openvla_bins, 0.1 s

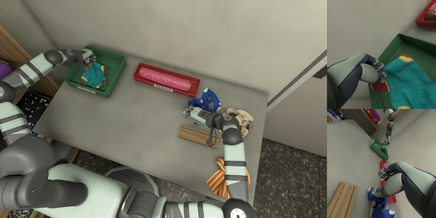R 124 48 864, -19 25 95, -74 -67 3, 39, tips 12 14 105, 18 66 105, 3 66 106, -11 65 102. L -384 -251 1044, 3 34 94, -34 89 -31, 0, tips 12 -35 102, 17 -48 104, 3 -48 105, -11 -44 103. Base. Camera 957, -1 -41 -91

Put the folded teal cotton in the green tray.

128 128 128 128 128 128 125 128 128 128 128 128 128 128 128 128 128 128 128 131 124 138 126 127 129 0 128 128 128 128 128 128 128 128 128 128 128 128 128 128 128
